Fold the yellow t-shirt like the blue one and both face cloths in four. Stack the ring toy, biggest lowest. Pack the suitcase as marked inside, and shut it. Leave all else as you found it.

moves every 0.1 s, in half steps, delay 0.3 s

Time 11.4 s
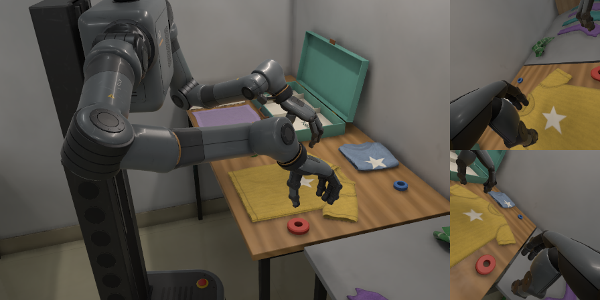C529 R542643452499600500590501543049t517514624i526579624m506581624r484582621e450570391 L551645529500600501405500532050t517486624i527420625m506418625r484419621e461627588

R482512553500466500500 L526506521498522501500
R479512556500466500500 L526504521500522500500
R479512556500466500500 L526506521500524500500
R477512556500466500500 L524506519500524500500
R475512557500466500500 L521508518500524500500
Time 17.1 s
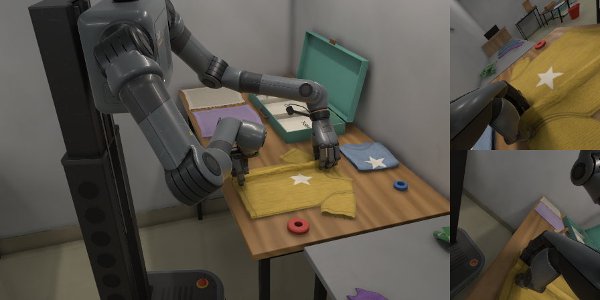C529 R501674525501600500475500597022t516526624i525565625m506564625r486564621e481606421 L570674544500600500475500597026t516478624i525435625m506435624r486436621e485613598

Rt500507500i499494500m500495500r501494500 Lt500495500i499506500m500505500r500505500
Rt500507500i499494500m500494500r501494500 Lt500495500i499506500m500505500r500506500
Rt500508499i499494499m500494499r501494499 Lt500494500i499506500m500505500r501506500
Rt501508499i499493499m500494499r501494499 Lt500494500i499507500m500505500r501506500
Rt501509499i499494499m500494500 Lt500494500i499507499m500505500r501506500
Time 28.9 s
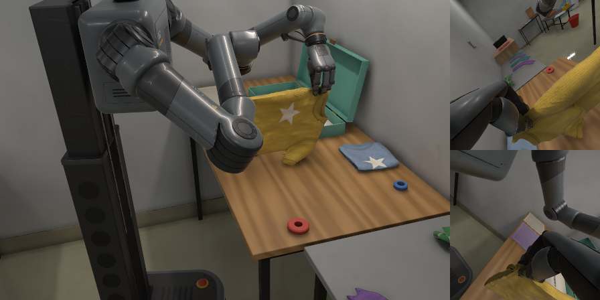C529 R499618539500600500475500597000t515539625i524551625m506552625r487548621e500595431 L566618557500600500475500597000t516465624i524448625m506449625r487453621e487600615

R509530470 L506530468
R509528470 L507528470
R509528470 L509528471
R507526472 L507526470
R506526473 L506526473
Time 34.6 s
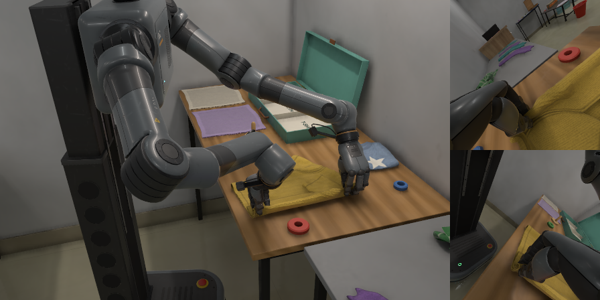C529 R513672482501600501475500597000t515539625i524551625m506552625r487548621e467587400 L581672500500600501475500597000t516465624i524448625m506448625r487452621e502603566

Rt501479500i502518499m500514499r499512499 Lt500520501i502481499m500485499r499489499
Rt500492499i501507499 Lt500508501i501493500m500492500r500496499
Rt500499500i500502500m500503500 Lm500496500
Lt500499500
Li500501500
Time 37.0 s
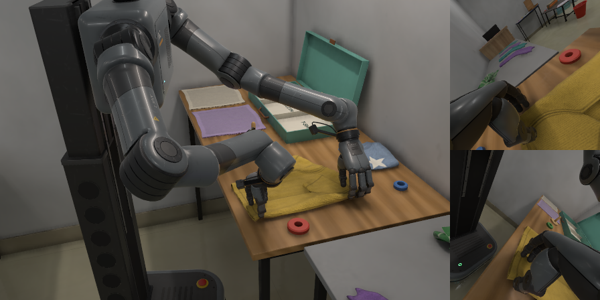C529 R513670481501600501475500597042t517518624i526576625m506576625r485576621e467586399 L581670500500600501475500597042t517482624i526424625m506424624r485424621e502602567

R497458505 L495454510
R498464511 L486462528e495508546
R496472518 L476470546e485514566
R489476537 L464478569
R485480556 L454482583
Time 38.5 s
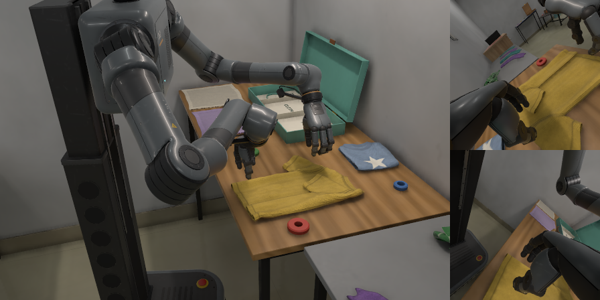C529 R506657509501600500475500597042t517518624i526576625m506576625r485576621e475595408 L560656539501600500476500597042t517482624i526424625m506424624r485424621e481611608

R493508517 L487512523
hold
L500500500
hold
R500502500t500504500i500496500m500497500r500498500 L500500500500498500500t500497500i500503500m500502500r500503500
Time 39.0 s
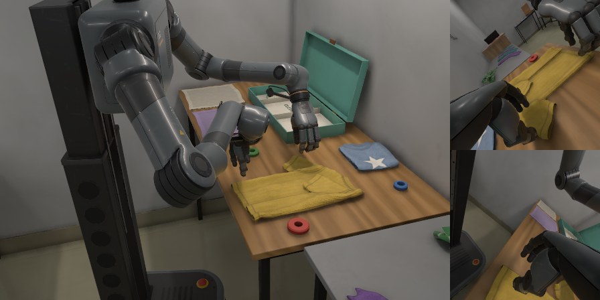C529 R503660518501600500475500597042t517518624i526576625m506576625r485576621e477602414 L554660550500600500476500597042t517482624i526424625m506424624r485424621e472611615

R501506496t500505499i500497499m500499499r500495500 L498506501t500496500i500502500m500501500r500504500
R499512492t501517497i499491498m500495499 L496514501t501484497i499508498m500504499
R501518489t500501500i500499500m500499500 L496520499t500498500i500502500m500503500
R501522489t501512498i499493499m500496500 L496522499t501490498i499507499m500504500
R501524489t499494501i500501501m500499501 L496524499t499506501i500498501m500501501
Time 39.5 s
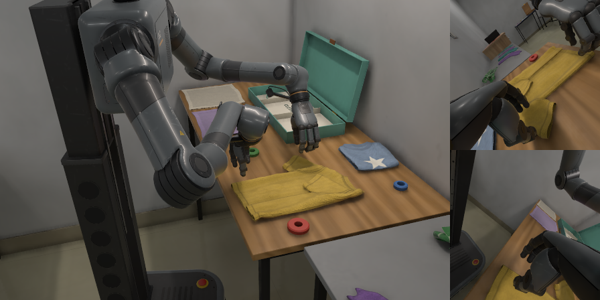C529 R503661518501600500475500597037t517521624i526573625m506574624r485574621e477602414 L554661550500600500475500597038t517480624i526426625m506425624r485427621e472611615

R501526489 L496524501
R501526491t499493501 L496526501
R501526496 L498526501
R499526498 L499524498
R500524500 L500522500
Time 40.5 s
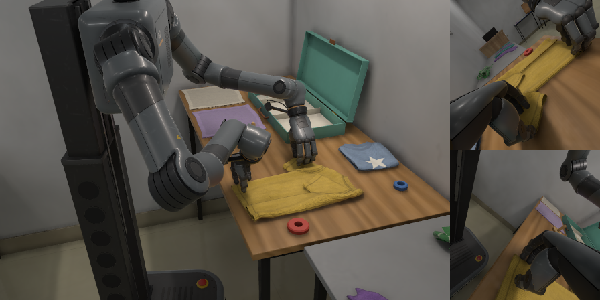C529 R503673514501600500475500597031t517523623i526570625m506571625r485571621e474604414 L553673551500600500475500597033t516478623i526428625m506428625r485428621e470614612

hold
Rt500503501i500497500m500496500r500498500 Lt501498500i500502500m500502500r500503500
R501502497t500505500i499495500m500494500r500496500 L499504498t501495500i500505500m500505500r500505500
R501502496t500506500i499495500r500496500 L501504496r500505500
R501502496t500506500i499494500m500494500r500496500 L501504496t500496500i500505500m500505500r500505500
R503502495i499494500m500494500r500496500 L501504496t500497500i500505500m500505500r500505500
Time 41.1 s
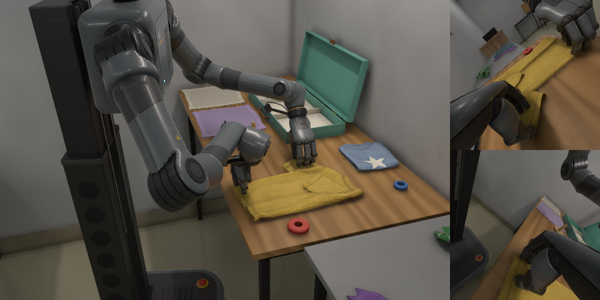C529 R503675514501600500475500597030t517523624i526570625m506570625r485570621e474604414 L553674550500600500475500597032t516478623i526429625m506429624r485429621e470614612

R503502495t501505500i499494500m500494500r500496500 L501504496t500497500i500505500m500505500r500505500
R503502495t501506500i499494500m500494500r500496500 L503504497t500497500i500505500m500505500r500505500
R503502495t500506500i499494500m500494500r500496500 L503504497t500496500i500505500m500505500r500505500
R501502496t500506500i499494500m500494500r500496500 L501504497t500496500i500505500m500505500r500505500
R501502496t500507499i499493499m500494499r500496500 L501504497t500496500i500505500m500505500r500505500
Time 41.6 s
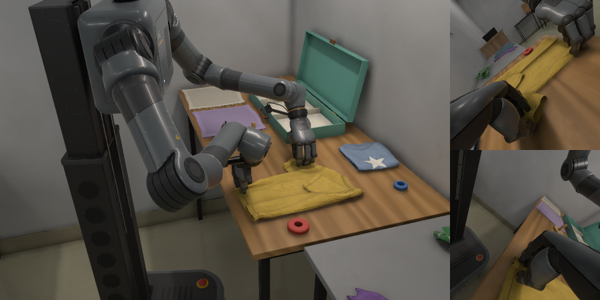C529 R503675513501600500475500597014t516530624i525560625m506561625r486564621e474604414 L553674549500600500475500597019t517472623i525436625m506437624r486437621e471614611

R503504497t500507499i499493499m500493499r500495500 L501504497t500496500i499505500m500505500r500505500
R503504497t501507499i499494498m500494499r500495500 L503504497t500496500i499506500m500505500r500505500
R503502495t501508498m500497499r501494500 L503504497t500496500i499506500m500505500r500506500
Rt503524491i499485494m500493496r501492500 Lt500495500i499506499m500505500r501506500
Rt506536482i498478490m500488493 Lt500495500i499506499m500505500
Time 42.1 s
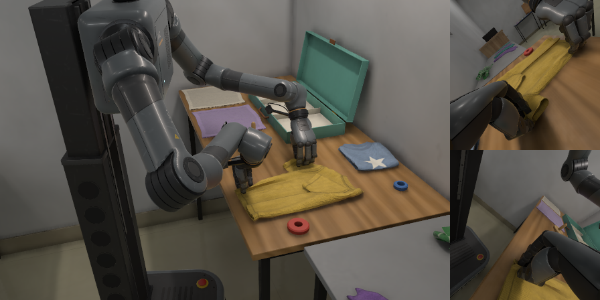C529 R504675512501600500475500597000t516536624i524553625m506553625r486558621e473603413 L553674547500600500475500597007t517467623i524443625m506444625r487445621e471614610

Rt507540478i498475488m500487492 Lt500494500m500504500
Rt507539479m500487493 Lt501492498m500503499
Lt502476491i499514494m500507496
Lt505463482i498522489m500512493
Lt506459478i498525487m500513492
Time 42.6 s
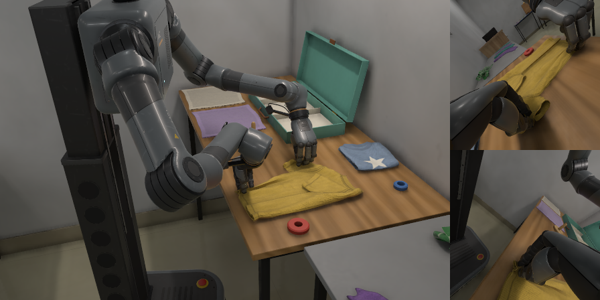C529 R504675511501600500475500597000t515538624i524551625m506552625r487549621e473603412 L553674547500600500475500597000t517465625i524449625m506450625r487452621e472614610

Lm500513493
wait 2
R502498499503500501500 L500494500t506461479
R501494497505500503500 L501484497
R501490497510500503500 L504476494
R501488497510500503500 L503470490
R501488496511500502500 L502470489
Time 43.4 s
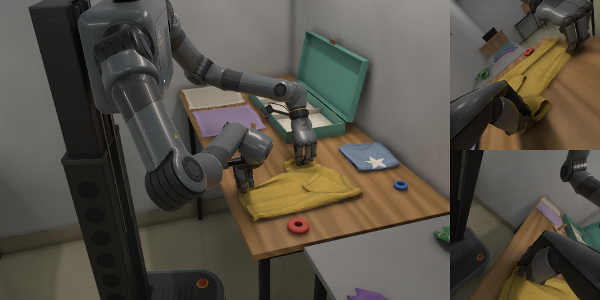C529 R504674511500600502475499597000t514538624i524551625m506552625r487548621e473602412 L553673547500600500475500597000t516463624i524449625m506450625r487452621e472614610

R501488496511500502500 L504472486
R501488496512500504500 L506472481503500501500
R501490496512500504500 L506472475
R501490491514500504500 L509474470504502501500
R501490489514500504500 L509476465507502502500
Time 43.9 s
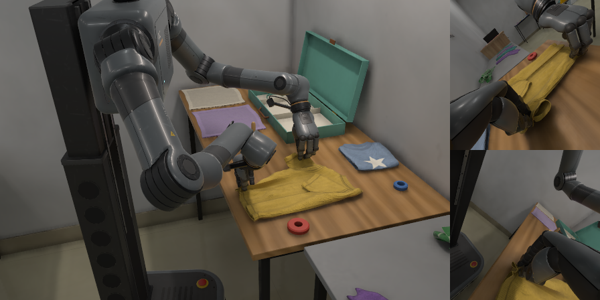C529 R504671510498599511475488596000t514538624i524550625m506552625r487548621e472600409 L554666544500600500475500597000t516463624i524449625m506450625r487452621e473613610

R502490489514500504500 L509478459507500502500
R504492488514500504500 L511480456506500500500
R504496488515500506500 L511486456504500501500
R504498486515500506500 L511492458507500502500
R504500486514500504500 L511498456507500502500
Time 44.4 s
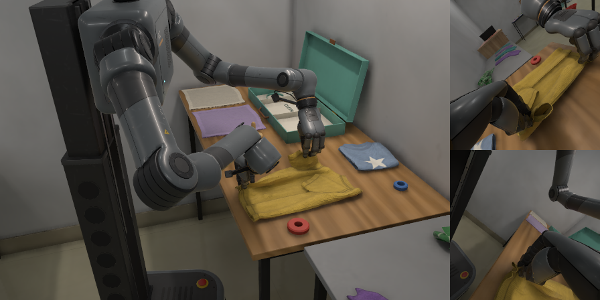C529 R504668508494597524476475594000t514539624i524550625m506552625r487548621e470597406 L557659534499600506476494597000t516463624i524449625m506450625r487452621e480612606

R505502484514500504500 L512504456507500502500
R503502484514500504500 L511512456507500502500
R503502484514500504500 L511514458506500500500
R504504486514500504500 L510516461506500500500
R502504489514500504500e494506502 L509516465507500502500
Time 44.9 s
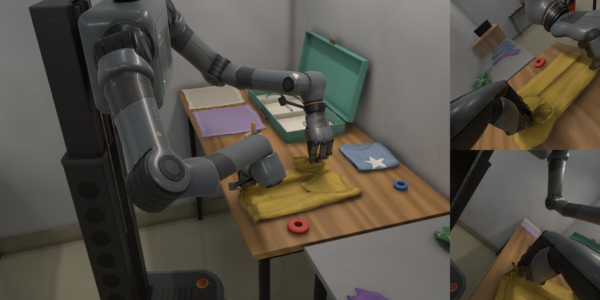C529 R506668505491592537477462589000t514539624i524550625m506552625r487548621e466597405 L560658523497599512476488596000t516462624i524449625m506450625r487452621e488611597

R502504489512500504500 L508516468507500502500
R505506490511500502500 L507518470507500502500
R501506491511500502500 L506518475509500501500
R501506491510500503500 L505520477509500501500
R500506494510500503500 L504518482506500500500
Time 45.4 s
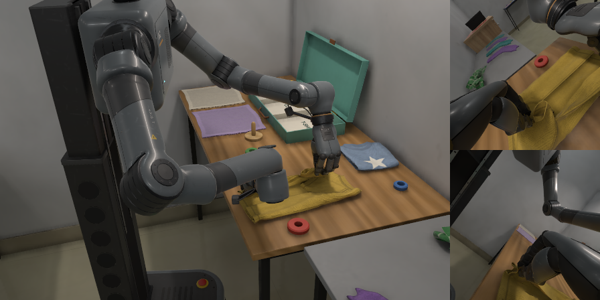C529 R506668502488587548479450584000t514539624i524550625m506553625r487548621e464599405 L562663513495598518476481595000t516462624i524449625m506450625r487452621e494610587

R501506496507500502500 L503516484506500500500
R501504497504500501500 L503510490
R499502498
hold
hold
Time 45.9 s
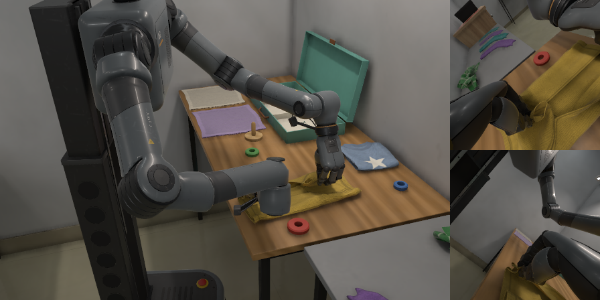C529 R507670500486582556480443579000t514539624i524550625m506553626r487548621e462602407 L563668508494597525476474594000t516462624i524449625m506450625r487452621e498608579

hold
hold
R501498502 L499500498i498524488
Rt506525488i499488494m500495496r499507501 L501500496t504474488i499513494m500504496r499493501
R499498503t503500498i501509500m500512500r499514501 L500500494t501500498i501492500m500485501r499483501
R499496503t503481500i502521501m500521499r498522501 L501500496t500520500i502477500m500472501r497472501
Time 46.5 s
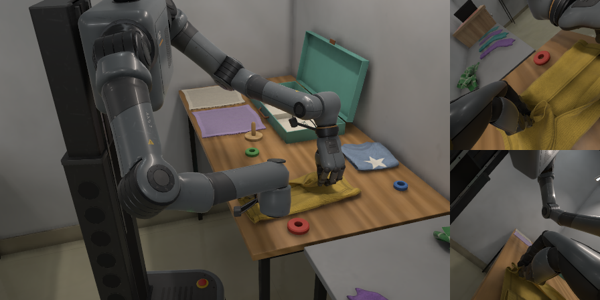C529 R507670500486582556480442579000t514539624i524550625m506553626r487548621e461602407 L564668508494597525476474594000t516462624i524449625m506450625r487452621e498608578

Rt503476501i502524500r498517500 L503500495t501524500i502477500m500476500r498480500
R500496500t501479501i502519499m500514499r499509499 L503500495i502481499r499491498
R499496503t500492500i501508499m500506500r499508499 L500500494t500508500i501492499r500496498
Rm500502500 L501500496t500501500i500498500r500497499
R499498503 L501500496
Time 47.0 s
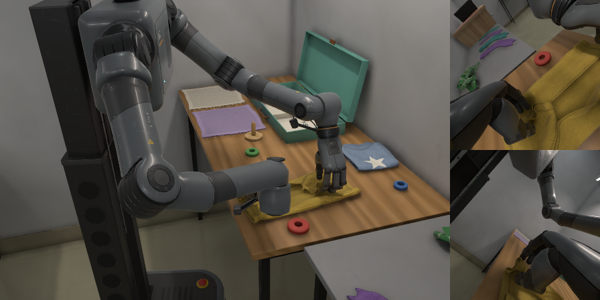C529 R507669501486582556480442579034t517522624i526572625m506572624r485570622e461602407 L564668507494597525476474594037t517480624i526427625m506425625r485426622e498608577

R499496503i500499500 L501500496
L501502496
R501496502 L503502495
L503500495
R499498503 L501500496
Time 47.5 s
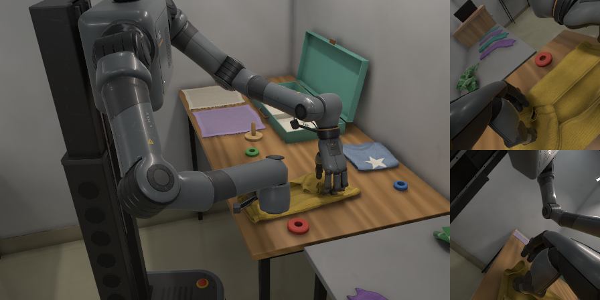C529 R506668501486582556480442579042t517517623i526576625m506576624r485576621e461602407 L564668505494597525476474594044t517483623i526423625m506423625r485423621e499607576

R498498501
hold
hold
L500500500
R500500500498500501500 L500498500
R501500502496500499500 L501488497498500501500
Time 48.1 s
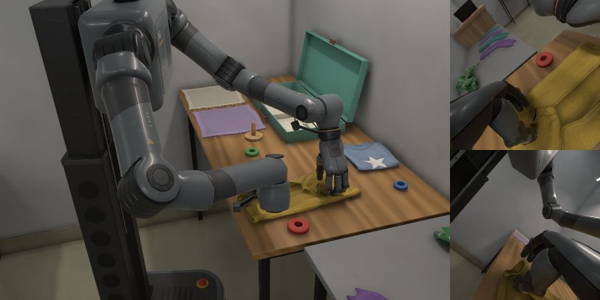C529 R506668501486582556480442579042t517517623i526576625m506576624r485576621e461602407 L565669504494597525476474594044t517483623i526423625m506423625r485423621e499607574

R501498502490500497500 L501478496496500499500
R501498502488500496500 L501472496496500499500e505492513
R503498501486500496500 L499470498496500499500
R503498501484500497500 L501468502494500500500
R503498501484500495500 L499468504493500498500
R503498501484500495500 L496468512495500497500
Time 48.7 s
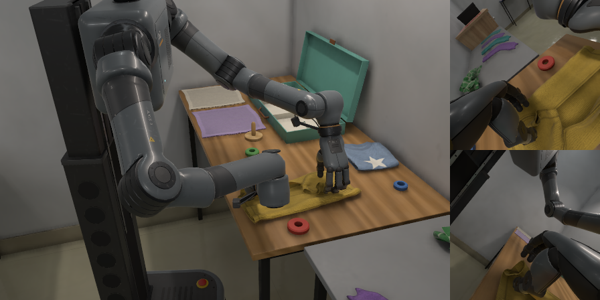C529 R506668501488585551479448582042t517517623i526576625m506576624r485576621e462600406 L565665503494597523476476594044t517483623i526423625m506423625r485423621e499606576

R502498499482500496500 L493468523496500499500
R502498499481500494500 L492468532496500499500
R504498499481500494500 L491470541496500499500
R502500499479500494500 L488476544494500500500
R501500497479500494500e520482497 L489482544493500498500
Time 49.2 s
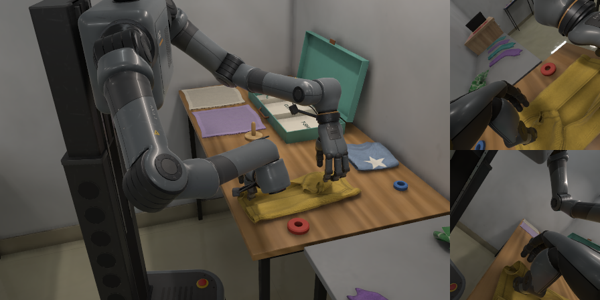C529 R507668501491593537477462590042t517517623i526576625m506576624r485576621e466596404 L564656506496598518476482595044t517483623i526423625m506423625r485423621e499607582

R503498495479500494500 L489488542493500498500
R503500490479500494500 L489492542494500500500
R502500487479500494500 L489492542494500500500
R503500484479500494500 L489494542493500498500
R503502484479500494500 L489496542493500498500
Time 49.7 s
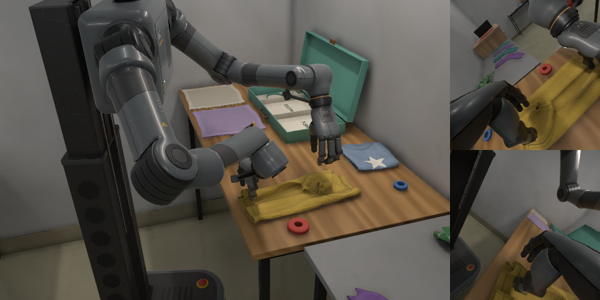C529 R508668499496598518475481595042t517517623i526576625m506576624r485576621e471591403 L561650517498599512476488596044t517483623i526423625m506423625r485423621e493608593

R505502484481500494500 L489496542494500500500
R505504484482500496500 L490496539494500500500
R503506484482500496500 L490498539496500499500
R504504486484500495500 L491498535496500499500
R504504486486500496500 L492498532496500499500
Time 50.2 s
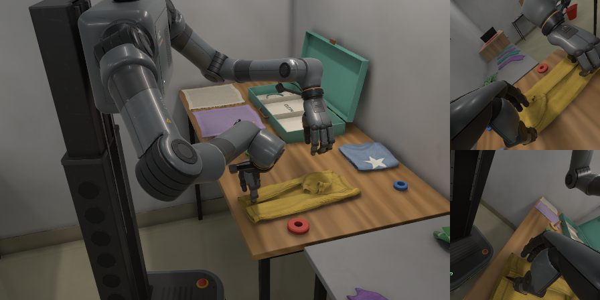C529 R509668495501600499475501597042t517517623i526576625m506576624r485576621e473589403 L558648528499600506476494597044t517483623i526423625m506423625r485423621e486610603

R504504488489500498500 L491500530496500499500
R502504489490500497500 L494500525
R502502493493500498500 L496500514497500499500
hold
hold
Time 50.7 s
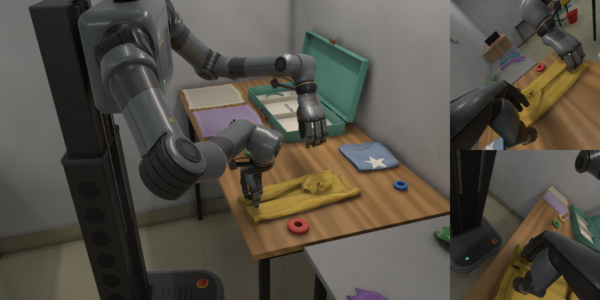C529 R511670490504599485475516596042t517517623i526576625m506576624r485576621e474589404 L556648537500600501476499597044t517483623i526423625m506423625r485423621e480610610

hold
R502476499504506501500t500495500i500505500m500505500r500505500 L499500504
R506454500506512500500 L497500510
R510450499507516502500 L498498513
R513460500507518502500 L498498513
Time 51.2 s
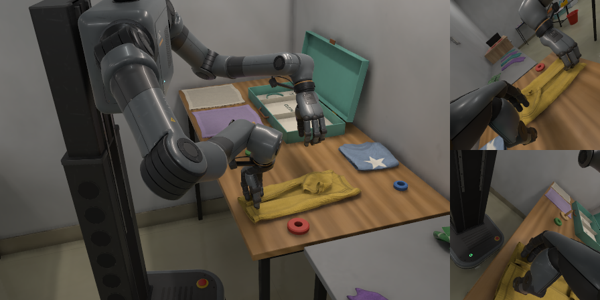C529 R511670489505598481475519595042t517517623i526576625m506576624r485576621e474589404 L556648539501600500476500597044t517483623i526423625m506423625r485423621e479610611

R518470502506522500500 L498498513
R523478507506524500500 L498500513
R528480507506524500500 L499498515
R531480511506526498500 L499498517
R536482513506528498500 L498498518
